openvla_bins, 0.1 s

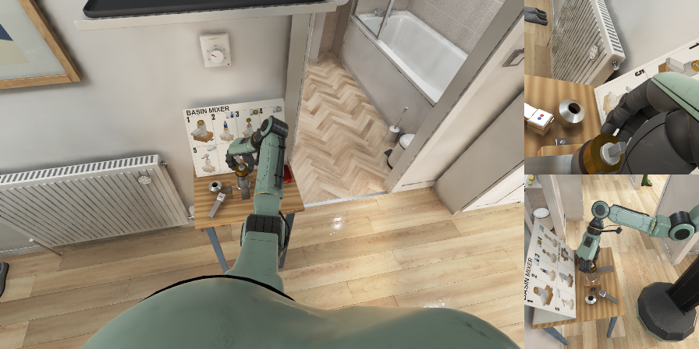R -81 -27 980, 0 61 80, -90 -34 26, 42, tips 19 25 149, 31 86 150, 8 86 150, -13 49 71. Camera 1758, 0 -61 -80

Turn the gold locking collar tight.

128 128 128 127 144 150 61 128 126 129 128 129 128 128 130 128 128 128 127
